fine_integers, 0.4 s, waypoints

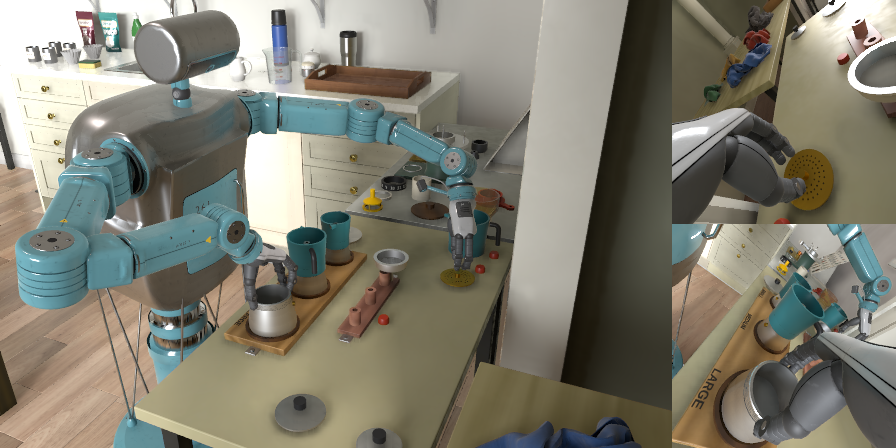R 371 -135 94, 0 0 -100, 26 97 0, 74, tips 15 6 125, 24 96 127, 7 94 125. L 660 217 53, -1 0 -100, -50 86 0, 29, tips 15 -25 124, 23 -69 126, 6 -69 125. Base. Camera 937 -996 740, -39 81 -44, 90 43 -2
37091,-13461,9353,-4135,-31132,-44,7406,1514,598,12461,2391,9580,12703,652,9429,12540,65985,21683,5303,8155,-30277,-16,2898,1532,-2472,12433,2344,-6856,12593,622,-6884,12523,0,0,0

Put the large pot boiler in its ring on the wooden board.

37106,-13449,8676,-4134,-31143,-53,7210,1546,542,12459,2385,9595,12702,652,9438,12539,65975,21681,5308,8155,-30278,-14,2928,1544,-2413,12453,2343,-6848,12594,619,-6875,12580,2,-5,-1
